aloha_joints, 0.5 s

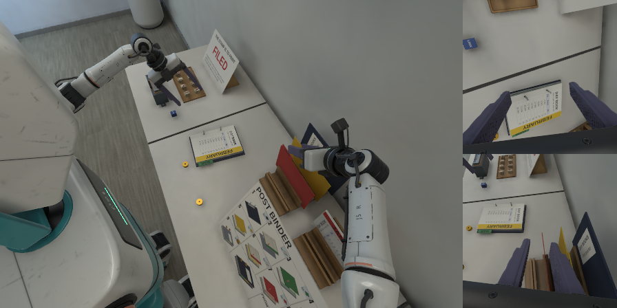R joints 103 37 -109 71 -43 53 -40, 626 -109 289, 22 65 -73, 87 -47 -16, 35. L joints 40 58 -24 86 -102 84 -99, 550 394 186, 35 -30 -89, 86 -27 43, 102. Torso joints 390. Base. Camera 233 -268 887, 33 40 -86, 76 -65 -1
[0.694, 1.016, -0.412, 1.502, -1.786, 1.461, -1.733, 0.80, 1.804, 0.650, -1.906, 1.237, -0.742, 0.919, -0.703, 0.27, 0.390, 0.000, 0.000, 0.000]

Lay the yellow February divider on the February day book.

[0.697, 1.017, -0.412, 1.503, -1.785, 1.464, -1.732, 0.80, 1.751, 0.532, -1.927, 0.803, -0.783, 1.243, -1.137, 0.27, 0.388, 0.000, 0.000, 0.000]
